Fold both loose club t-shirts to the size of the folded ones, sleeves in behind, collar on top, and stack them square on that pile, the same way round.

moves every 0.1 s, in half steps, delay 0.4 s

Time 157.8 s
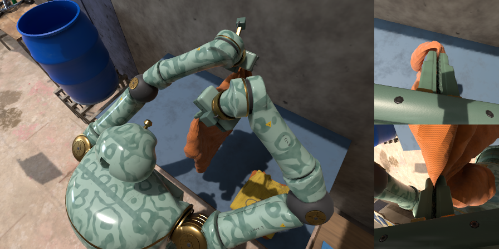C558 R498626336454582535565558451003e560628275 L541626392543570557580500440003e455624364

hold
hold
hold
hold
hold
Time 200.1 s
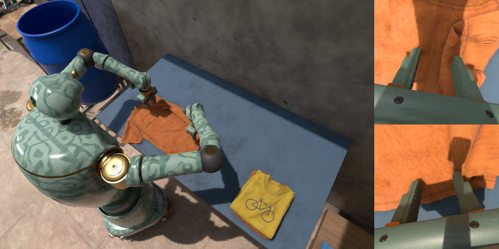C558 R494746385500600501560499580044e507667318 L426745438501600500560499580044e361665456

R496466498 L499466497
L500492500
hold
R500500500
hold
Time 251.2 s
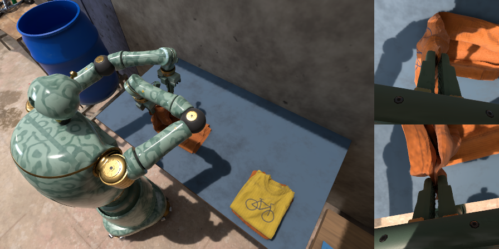C558 R440708401508599511580500440006e493656352 L462708432495600493580500440006e393658432

R477498511 L478500509 B502488500
R475500510 L475498510 B503487499
R474500512 L474498512 B503486499
R474500512 L474498512 B503486500
R472498511 L474498512 B503486500
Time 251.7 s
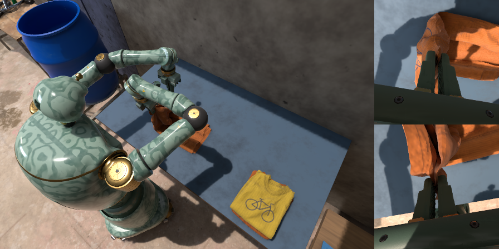C558 R440708401508599510580500440006e495656354 L462709432495600493580500440006e393657435

R470498512 L471498513 B503485500
R471498513 L471500513 B503484500
R471500513 L470500512 B503484500
R469500514 L469498514 B504483500
R469500514 L468498515 B504483500
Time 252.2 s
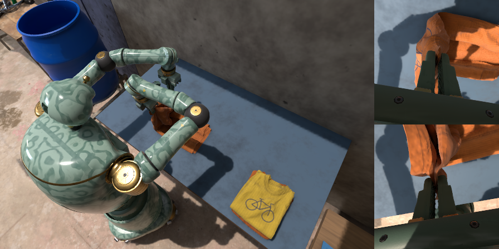C558 R440708401508599510580500440006e497656357 L462708432495600493580500440006e393657438

R469498514 L468498515 B503483500
R469498514 L469498514 B503483500
R467498513 L469498514 B503483500
R471498515 L471500515 B503484499
R471500515 L469500514 B504484499
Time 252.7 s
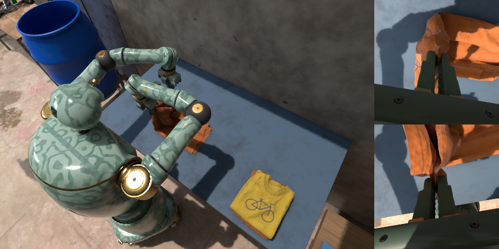C558 R441708401508599510580500440006e498656359 L462709432495600493580500440006e393657440

R469500514 L469498514 B504483500
R470500512 L471498515 B503484500
R470498512e474508516 L471498513 B503484500
R470498512 L470498512 B503484500
R471500513 L471500513 B503484500
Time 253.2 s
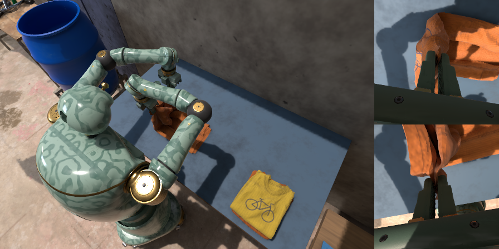C558 R441708401508599510580499440006e499656360 L462708432495600493580500440006e394657440

R474498512 L474500512 B503485500
R474498512 L474498512 B503486500
R474498512 L474498512 B503487500
R475500510 L475498510 B503487500
R478500509 L478498509 B502488500
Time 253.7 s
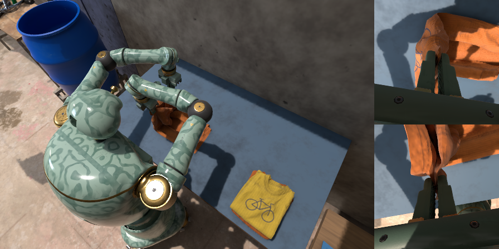C558 R441708401508599510580500440006e500656361 L463709432495600493580500440006e394657439

R479498507 L479498510 B502488499
R479498507 L479498507 B502489499
R480498508 L480500508e479492503 B502490500
R485500508 L483500507e486492502 B502491500
R484500505 L483498507 B502492500
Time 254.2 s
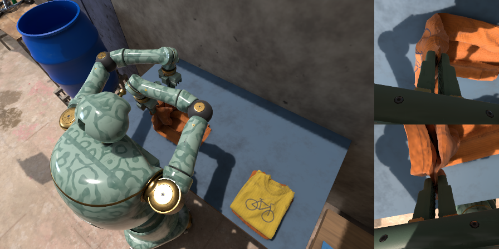C558 R441708401508599510580500440006e500656361 L463708432495600493580500440006e394658438

R487500505 L488498505 B502493500
R488498505 L489498504 B501494500
R491498505 L489500504 B501495500
R492498503 L492498503 B501496500
R493498501 L495498502 B501497500
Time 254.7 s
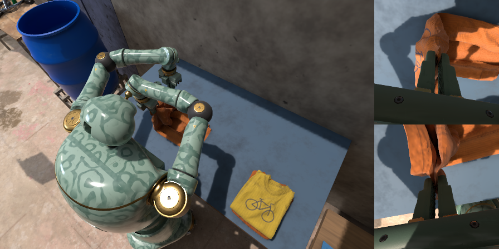C558 R441708401508599510580500440006e500656360 L463708432494600493580500440006e394657436

R496500500 B500497500
L497500501
R498498499 L498498499
hold
hold
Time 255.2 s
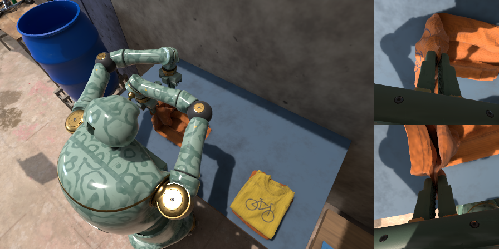C558 R441708401508599510580500440006e500656359 L463708432494600493580500440006e394657435

hold
hold
hold
hold
R512504490 L512504490
R523510480 L525510481
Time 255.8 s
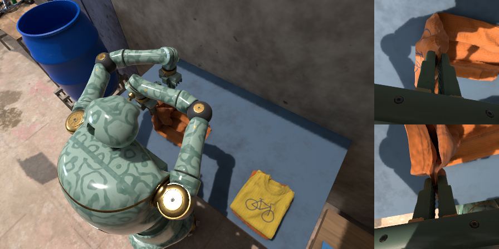C558 R441708401508599511580500440006e499656359 L463708432494600493580500440006e394657435

R529516477 L532514476
R532518476 L535518475
R534520472 L536520473
R536522471 L539520470
R539524470500500500500 L542522469
R539526470 L542526469
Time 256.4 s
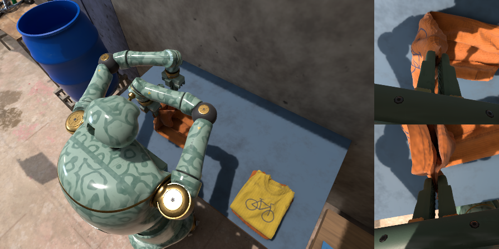C558 R445710398508599511580500440006e505657358 L467710428494600493580500440006e399658435

R539528470 L542528469
R539530470 L542530469
R541532471 L542532469
R541534471 L542534469
R539536470 L542536469
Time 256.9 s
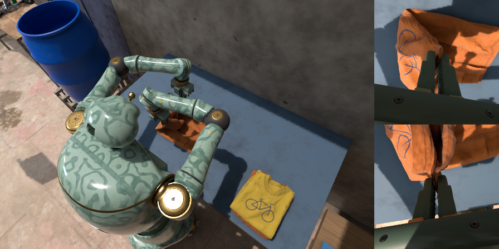C558 R455716390508599511580500440006e516661353 L478717421494600493580500440006e410661432

R536536473 L539534470
R535536475 L538536472501498498500
R535536475 L536538473
R532536476 L532536476
R531538477 L531536477
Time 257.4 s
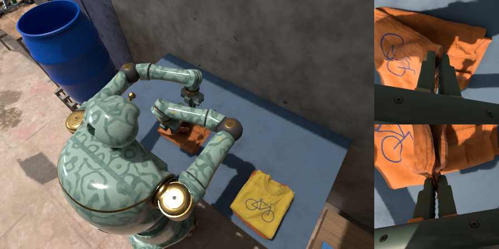C558 R467726382508599511580500440006e527667346 L490726413494600493580500439006e422668427

R528534480 L530534479
R525532481 L528534480
R523530485 L524530483
R518526486 L519526485
R511516492 L511514492
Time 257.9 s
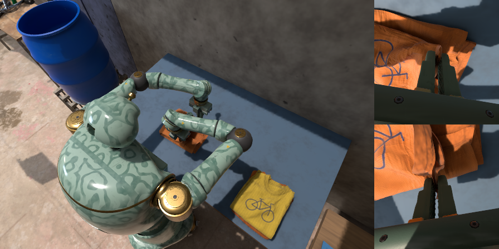C558 R476736376508599511580500440006e536673338 L499736406494600493580500440006e431674420

hold
hold
R498498499
hold
hold
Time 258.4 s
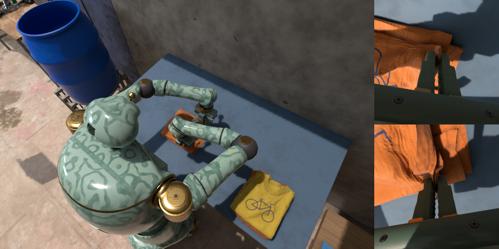C558 R481744372508599511580500440006e540677333 L505744402495600493580500440006e437679414

L500498500
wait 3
L500500500
hold
hold
R504500495 L501500498
R511502492 L501504498
R513504491 L502504496
R512502490502500501509 L502502496498500499509
